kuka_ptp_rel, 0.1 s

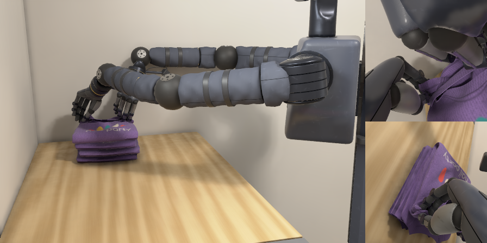R joints 91 10 -88 41 113 -73 -91, 694 -39 897, 36 -6 -93, -35 91 -20, 0, tips 16 42 123, 21 59 125, 4 53 125, -13 51 122, -28 53 109. L joints 82 5 -69 37 60 -46 -20, 812 53 897, 38 20 -91, -68 72 -13, 0, tips 10 -44 121, 23 -53 126, 4 -57 126, -13 -48 122, -28 -49 109. Torso joints 587. Base. Camera -47 1233 1226, 38 -90 -23, -92 -38 -2

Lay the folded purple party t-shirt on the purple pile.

R: GRIP(11.2)
R: SET_thumb({thumb_x -0.5, thumb_y -9.2, thumb_z 1.5})
R: SET_index({index_x 0.1, index_y 5.5, index_z 1.0})
R: SET_middle({middle_x 0.0, middle_y 5.2, middle_z 0.4})
R: SET_ring({ring_x 0.0, ring_y 3.3, ring_z -0.5})
R: SET_little({little_x 0.0, little_y 4.8, little_z 0.0})
L: GRIP(3.5)
L: SET_thumb({thumb_x -0.8, thumb_y 15.0, thumb_z 4.6})
L: SET_index({index_x 0.9, index_y -11.8, index_z 2.9})
L: SET_middle({middle_x -0.2, middle_y -8.1, middle_z 1.6})
L: SET_ring({ring_x -0.5, ring_y -8.0, ring_z 1.0})
L: SET_little({little_x -0.1, little_y -7.5, little_z 0.5})
